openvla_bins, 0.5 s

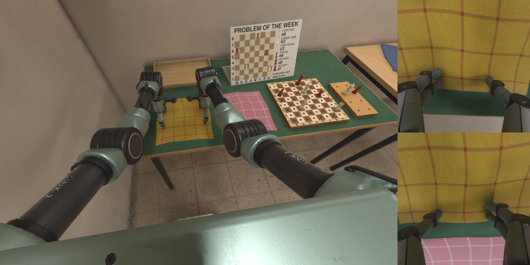R 27 -98 829, 0 53 85, -13 -84 52, 80, tips 0 -49 145, 12 48 146, -12 48 147. L -182 -74 815, 0 54 84, 13 84 -53, 79, tips 0 49 145, 12 -48 147, -12 -48 147. Base. Head -9 57. Camera 670, 0 -54 -84

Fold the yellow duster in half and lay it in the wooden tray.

128 128 129 127 128 128 161 128 128 128 128 128 128 128 128 128 128 129 129 128 128 128 162 128 128 128 128 128 128 128 128 128 128 128 128 128 128
